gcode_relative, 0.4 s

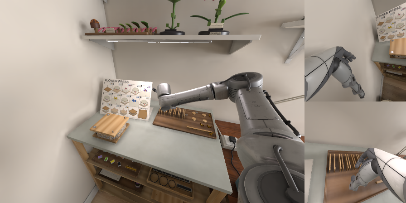R 670 -438 106, 21 4 -98, 17 -98 0, 16, tips 16 28 122, 18 74 124, 7 47 80, -11 43 71. L 604 301 379, 0 0 -100, -100 0 0, 104, tips 9 10 133, 25 -112 135, 6 -113 135, -11 -113 131. Base. Head -27 30. Camera 136 -41 558, 77 -39 -51, -45 -89 0

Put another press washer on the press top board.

T1 G91 G1 X-12.6 Y-82.3 Z-14.3 A0.2 B-0.1 C-16.4 S16.3
